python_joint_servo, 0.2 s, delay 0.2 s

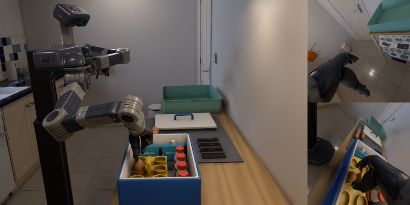R joints 95 70 -65 67 100 -111 -95, 307 -531 165, 0 0 -100, 33 94 0, 46, tips 15 16 125, 24 78 125, 7 78 126, -10 40 66, -22 39 59. L joints 41 98 80 99 -62 -101 -90, 162 627 273, 0 0 -100, -71 -71 0, 96, tips 15 12 123, 21 -106 124, 4 -106 125, -13 -107 122, -28 -104 102. Torso joints 640. Base. Camera 236 -1447 612, 14 95 -27, 99 -16 -4
right.servo_j([1.662, 1.228, -1.134, 1.173, 1.740, -1.930, -1.654])
right.gripper.move(0.046)
right.move_thumb(0.015, 0.016, 0.125)
right.move_index(0.024, 0.078, 0.125)
right.move_middle(0.007, 0.078, 0.126)
right.move_ring(-0.010, 0.040, 0.066)
right.move_little(-0.022, 0.039, 0.059)
left.servo_j([0.724, 1.708, 1.392, 1.734, -1.083, -1.771, -1.577])
left.gripper.move(0.096)
left.move_thumb(0.015, 0.012, 0.123)
left.move_index(0.021, -0.106, 0.124)
left.move_middle(0.004, -0.106, 0.125)
left.move_ring(-0.013, -0.107, 0.122)
left.move_little(-0.028, -0.104, 0.102)
torso.move(0.640)
base.move(0.000, 0.000, 0.000)

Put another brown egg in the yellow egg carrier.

right.servo_j([1.672, 1.341, -1.168, 1.173, 1.868, -1.933, -1.610])
right.move_little(-0.021, 0.039, 0.059)
left.servo_j([0.724, 1.709, 1.391, 1.734, -1.084, -1.772, -1.576])
